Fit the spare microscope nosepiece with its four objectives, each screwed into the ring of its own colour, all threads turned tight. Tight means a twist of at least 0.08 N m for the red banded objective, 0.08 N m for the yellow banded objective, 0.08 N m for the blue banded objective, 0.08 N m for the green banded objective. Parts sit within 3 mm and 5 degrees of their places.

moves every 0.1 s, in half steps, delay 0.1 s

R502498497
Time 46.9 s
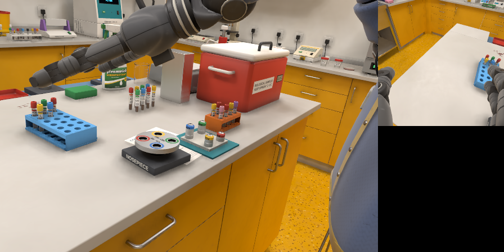C521 R457526381415549517519499598152t500408677i515590678m485590678e541404437

B495500500
B482500500
R506496497 B471500500
B469500500
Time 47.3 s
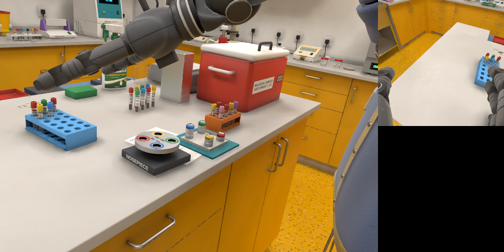C521 R460527379415550517519500598152t500408677i515590678m485590678e544404435

B477500500
hold
hold
hold
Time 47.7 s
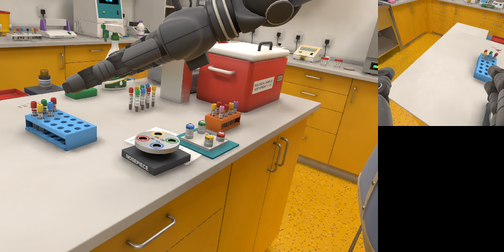C521 R470526375414549517519499598152t500408677i515590678m485590678e552404432

hold
hold
hold
hold
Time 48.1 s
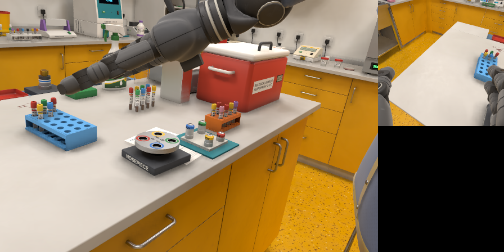C521 R469526376415549517519500598152t500408677i515590678m485590678e553404432

hold
hold
hold
R516500516498500495500t500507500i500493500m500493500
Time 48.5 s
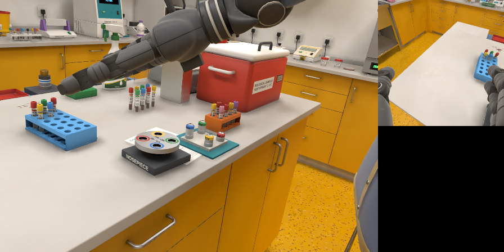C521 R468527376415549517519500598152t500408677i515590678m485590678e552404432

R531506538496498486500t500512500i500488500m500488500e514492574
R544510561495496476500t500511500i500489500m500489500e530486611
R550512574493496468500t500509499i500490499m500490499e535492641
R554510576492496466500t500507499i500490499m500490499
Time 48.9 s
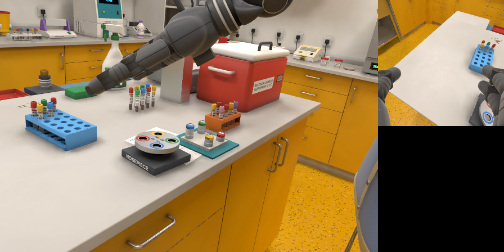C521 R475529385421559514517500598136t500420677i515578679m485578679e556402444

R554512576491494463500t500506500i500489500m500489500
R552514575491494463500t500506500i500488500m500488500
R553514578491494463500t500507500i500488500m500488500e548536655
R558514581494494462500t500508500i500488500m500488500e556536641
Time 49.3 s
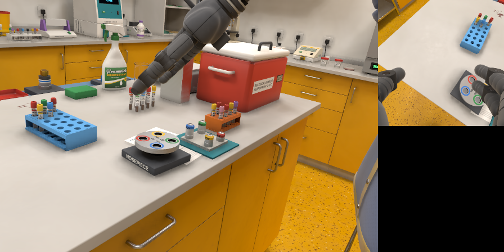C521 R486533402438578507514502599115t500427677i515565678m485565678e563405478

R560514582494494465500t500508500i500488500m500488500e557540631
R557516582496494470500t500508500i500488500m500488500e556540614
R556518584499494474500t500509500i500488500m500488500e556536600
R559516583502494480500t500509500i500488500m500488500e559532588
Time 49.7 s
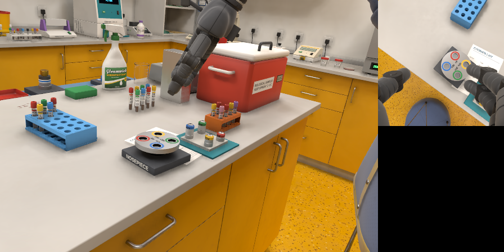C521 R499537421457590501509503599091t500437677i515551678m485551678e576412505

R560516582504494484500t500510500i500488500m500488500e562530578
R560516582506496490500t500510500i500488500m500488500e564528570
R560518582507496492500t500511500i500488500m500488500e567526565
R560518582508496491500t500512500i500495500m500495500e565526559
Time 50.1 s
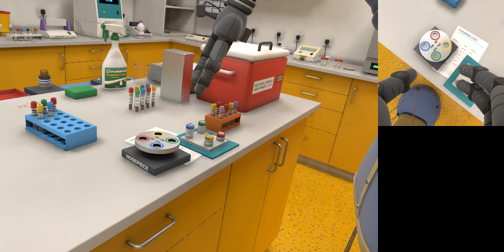C521 R512541439466594502505500600066t500449677i515537678m485537678e589418522

R560518582509496489500t500512500i500495500m500495500e564530557
R558518581507496483500t500512500e562532553
R556518580504496477500t500502500e560536552
R552530575500496472500t500507498i500492498m500492498e542544549
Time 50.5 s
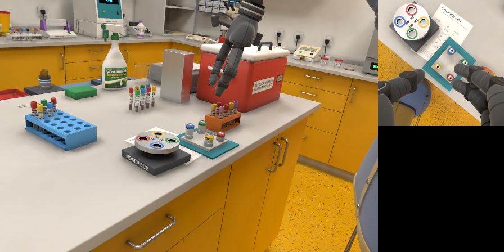C521 R525546457475597504501496600046t500463677i515531678m485531678e604424535

R542552565495498468500t500502500i500499500m500499500e514550545
R528562548494498469500t500508499i500496499m500496499e488546530
R512558523497498477500t500501501i500503501m500503501
R504538505501498487500t500502501
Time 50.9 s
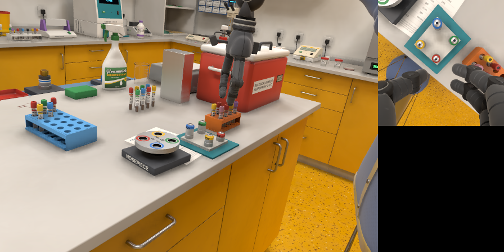C521 R533557470496600500498500600038t500467676i515528677m485528677e608434544

R504516497501500494500
hold
Ri500501500m500501500
hold
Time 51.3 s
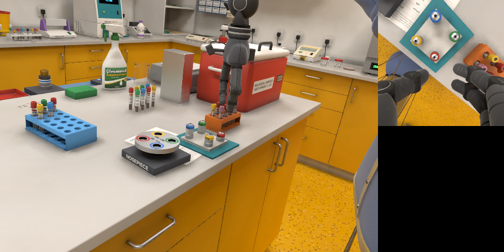C521 R534561471500600500498500600039t500468677i515530678m485530678e604436544

hold
hold
R499496493
hold
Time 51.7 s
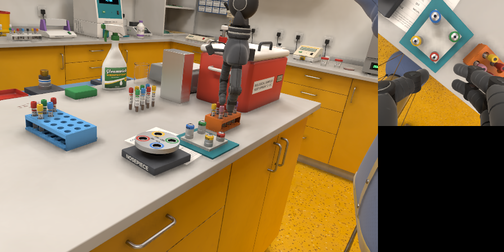C521 R534561471500600500498500600040t500468677i515530678m485530678e604436544

hold
hold
R493526484t500503499i500499500m500499500
R483554472t500507498i500495499m500495499
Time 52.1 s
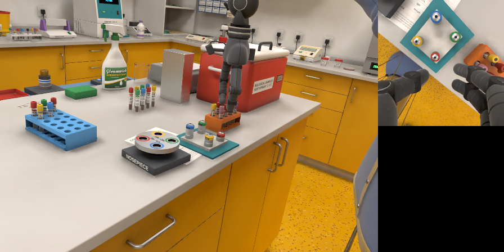C521 R533561470500600500498500600040t500468677i515530678m485530678e604436544

R480566470t500503499i500499500m500499500e437528494
R486562476t500506499i500495499m500495499e447528496
R496556486t500499501i500499501m500499501e463532505
R501548494t500502500i500497500m500497500
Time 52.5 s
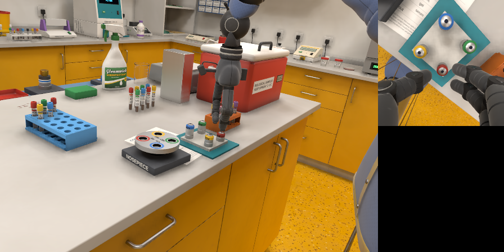C521 R530576465501600500498500600031t500474676i515527678m485527678e590441541

R504534497t500498501i500500501m500500501
R502520497
R502508497i500501500m500501500
Rt500499500
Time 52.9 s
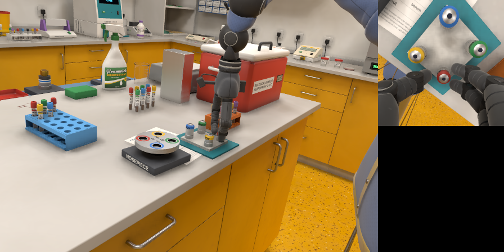C521 R530583465500600500498500600031t500473677i515526678m485526678e585446542

hold
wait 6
Rt500505500i500495500m500495500
hold
Ri500495500m500495500
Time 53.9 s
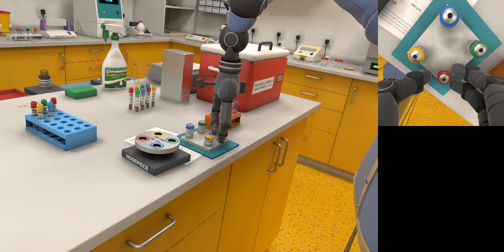C521 R530583465500600500498500600028t500474676i515525678m485525678e585446542

Rt500505500i500495500m500495500
Rt500505500i500495500m500499500
Ri500495500
R501498498t500505500i500495500m500501500
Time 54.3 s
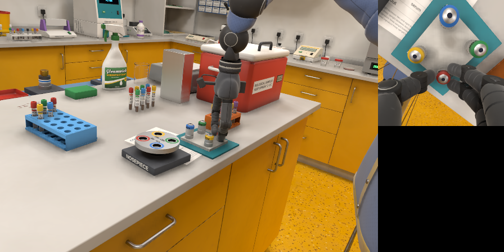C521 R530583465500600500498500600018t500480676i515519678m485522678e585446542

Rt500505500i500495500
Rt500502499i500498499m500496499
Rt500507497i500494497m500490497
Rt500512494i500490495m500486495
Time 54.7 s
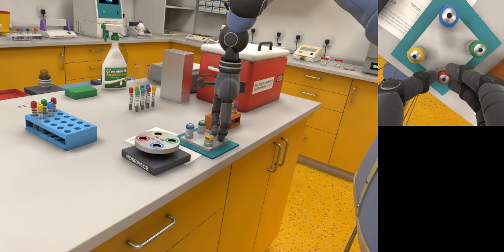C521 R530583465500600500498500600015t500482677i515517678m485522678e585446542

Rt500514494i500489496
R502484497t500510496i500494498m500490497
R502460497
R498432495500496500500e537464495
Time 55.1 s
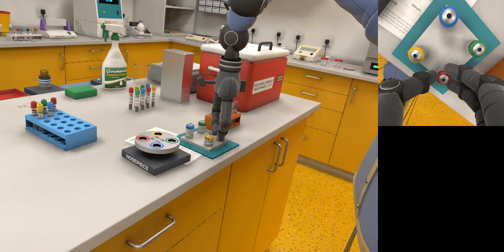C521 R530581465500600500498500600012t500483676i515514677m485521678e586446542

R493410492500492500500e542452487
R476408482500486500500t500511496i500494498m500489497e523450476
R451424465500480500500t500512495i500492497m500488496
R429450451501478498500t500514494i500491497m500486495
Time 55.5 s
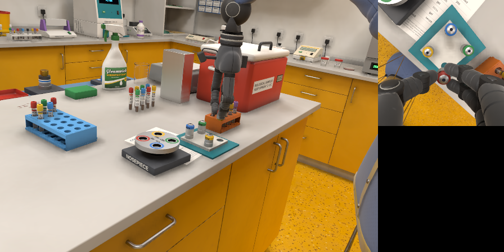C521 R527563462499600500490500600012t500484676i515515677m485521678e592436539

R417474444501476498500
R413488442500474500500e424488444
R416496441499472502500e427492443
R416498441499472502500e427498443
